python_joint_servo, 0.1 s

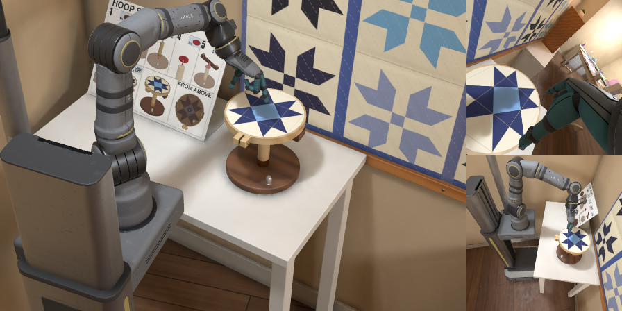R joints -54 5 -68 107 -34 72 99, 392 -179 286, 1 0 -100, -20 -98 0, 62, tips 13 -11 103, 13 90 104, 5 36 63. Torso joints 541. Base. Camera -1040 -696 1425, 70 27 -66, 37 -93 1
arm.servo_j([-0.934, 0.082, -1.191, 1.870, -0.598, 1.257, 1.720])
arm.gripper.move(0.062)
arm.move_thumb(0.013, -0.011, 0.103)
arm.move_index(0.013, 0.090, 0.104)
arm.move_middle(0.005, 0.036, 0.063)
torso.move(0.541)
base.move(0.000, 0.000, 0.000)

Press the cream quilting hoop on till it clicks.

arm.servo_j([-1.006, -0.232, -1.071, 1.988, -0.838, 1.463, 1.916])
arm.move_thumb(0.013, -0.011, 0.104)
arm.move_index(0.013, 0.090, 0.103)
